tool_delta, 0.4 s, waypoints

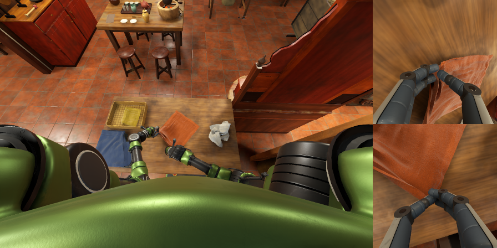R -78 940 198, 16 96 22, 98 -12 -17, 0, tips 0 -5 143, 12 -4 143, -12 6 146. L -242 961 356, 24 91 33, 57 -41 72, 0, tips 0 13 144, 12 -1 146, -12 -3 146. Base. Head 0 66. Camera 1810, 0 91 41, 100 0 0

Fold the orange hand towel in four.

R453478524500499494500t500529480i500482488m500475486 L500463501500500500500t500470482i500525484m500524485 B500500500 E501500
